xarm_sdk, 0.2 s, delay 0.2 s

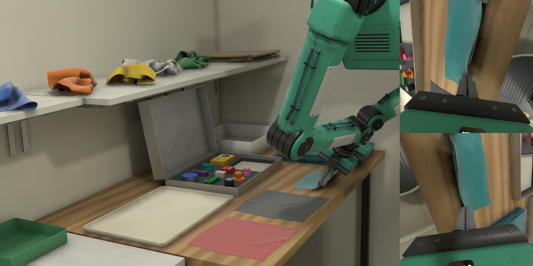R 263 -345 27, 49 6 -87, 87 -3 49, 2. L 266 -183 27, 50 -8 -86, -86 2 -50, 2. Base. Camera -279 1518 585, 50 -84 -21, -87 -50 -4
right.set_servo_cartesian([262.8, -345.0, 27.1, 150.3, -3.9, 90.1])
right.set_gripper_position(14)
left.set_servo_cartesian([266.2, -182.9, 26.7, -149.8, -3.5, -93.4])
left.set_gripper_position(15)
base.move(0.0, 0.0, 0.0)

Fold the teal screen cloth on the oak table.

right.set_servo_cartesian([262.0, -344.7, 26.6, 150.0, -3.8, 90.1])
right.set_gripper_position(0)
left.set_servo_cartesian([266.0, -183.1, 26.3, -149.6, -3.8, -93.4])
left.set_gripper_position(0)
base.move(0.0, 0.2, 0.0)
